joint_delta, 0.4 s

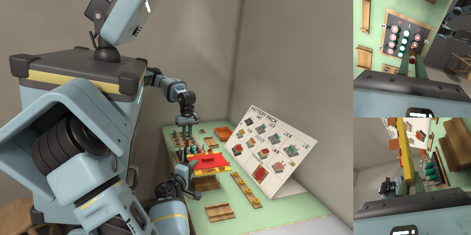R joints 46 28 -97 115 -65 -41 9, 310 85 129, 60 80 -1, -1 0 -100, 13. L joints 83 75 -91 134 -105 75 -17, 308 302 139, 2 -9 -100, -97 -24 0, 17. Torso joints 502. Base. Camera 183 -563 633, 7 91 -40, 100 -8 0

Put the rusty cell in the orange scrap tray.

R500500500500495500501487 L567518515442569530578491 B500500500
